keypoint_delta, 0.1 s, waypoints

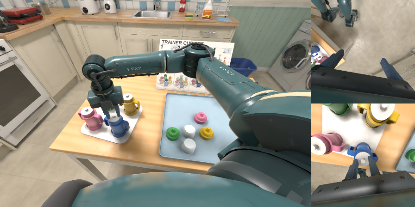R -173 395 331, 0 100 0, 97 0 26, 30. L -429 153 -73, 0 100 0, -85 0 -53, 110. Base. Head -32 45. Camera 525, 0 71 71, 100 0 0

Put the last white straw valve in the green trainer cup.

R529467505 L500500501 B500500500 E501500
